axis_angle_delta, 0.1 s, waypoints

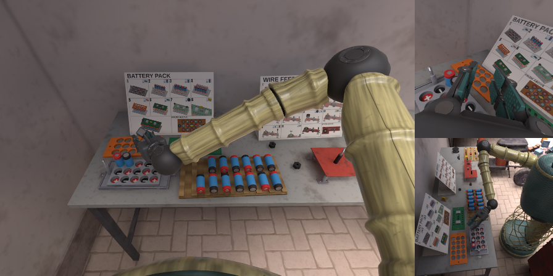R 596 366 162, 61 71 -36, 75 -66 -4, 36. Base. Camera 131 17 666, 71 16 -69, 21 -98 0

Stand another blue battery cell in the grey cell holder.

position: 2.8 -7.0 -0.4; rotation: -0.66 0.63 -0.42 21.7
